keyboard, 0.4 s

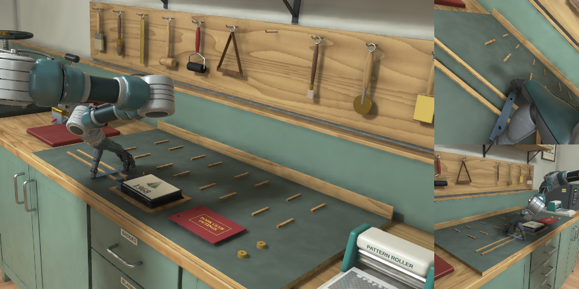R -320 581 1430, 1 100 2, 64 -2 76, 96, tips 15 -13 122, 24 127 113, 3 113 124, -15 127 112, -28 76 109. Base. Camera 612, 2 31 95, 100 -6 0

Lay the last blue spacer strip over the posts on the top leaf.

> f2
